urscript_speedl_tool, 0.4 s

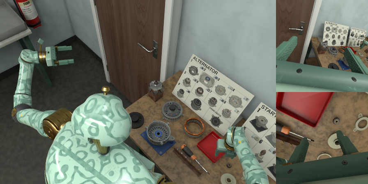R 399 1159 474, 1 100 -1, 98 -1 -18, 66. L -381 875 921, 95 15 26, 28 -12 -95, 110. Base. Camera 1283, -2 80 60, 100 3 0

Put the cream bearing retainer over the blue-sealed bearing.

speedl(in_tool([-0.064, 0.210, 0.092, 0.00, -0.01, -0.37]), a=5) # right
rq_move(102) # right
speedl(in_tool([0.000, 0.000, 0.000, 0.00, 0.00, 0.00]), a=5) # left
rq_move(0) # left
set_base([0.000, 0.001, 0.000])
